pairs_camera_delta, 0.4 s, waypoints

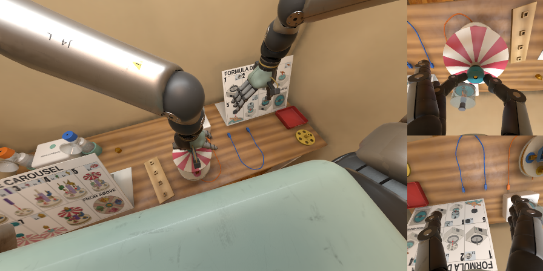R 200 -143 553, 0 52 86, -96 23 -14, 126, tips 0 -75 145, 23 74 147, 0 74 147, -23 74 147. L -46 40 505, -4 34 94, -98 17 -11, 28, tips 0 24 145, 23 -87 141, 0 -21 146, -23 -78 145. Base. Camera 667, 0 -52 -86

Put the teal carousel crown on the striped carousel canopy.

R: position x=+0 y=+0 z=+0 rotation rx=+0.1 ry=+0.0 rz=+0.0 | L: position x=-1 y=+5 z=+9 grip=-15 thumb thumb_x=+0 thumb_y=-10 thumb_z=-3 index index_x=+0 index_y=+0 index_z=+0 middle middle_x=+0 middle_y=+14 middle_z=-4 ring ring_x=+0 ring_y=+0 ring_z=+0 | base forward=+0 left=+0 turn_left=+0.0
